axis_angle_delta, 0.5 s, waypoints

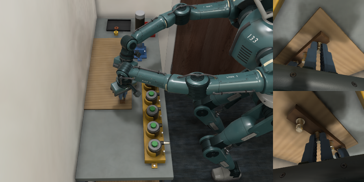R 647 -17 46, 16 29 -94, -86 50 1, 9. L 647 74 44, 10 -18 -98, 86 51 0, 9. Base. Camera 597 917 1049, -1 -66 -75, -100 2 0

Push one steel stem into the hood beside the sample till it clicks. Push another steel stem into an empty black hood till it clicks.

right position: -1.3 0.5 4.2; rotation: -0.32 -0.65 0.69 10.5; gripper: 0.0
left position: -0.9 0.7 4.9; rotation: 0.19 -0.61 -0.77 11.2; gripper: 0.0
base: 0.0 0.0 0.0
